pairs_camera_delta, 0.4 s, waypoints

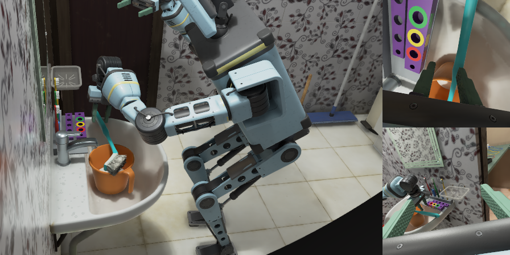R -256 -496 1800, -60 47 -65, -80 -42 43, 110. L -342 -32 1603, -24 89 38, 90 6 43, 36. Base. Camera 1027, 12 -80 -59

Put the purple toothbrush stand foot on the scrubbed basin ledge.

R: position x=+0 y=+0 z=+0 | L: position x=-41 y=-27 z=-13 rotation rx=-3.7 ry=+7.9 rz=+27.1 | base forward=+0 left=+0 turn_left=+0.0
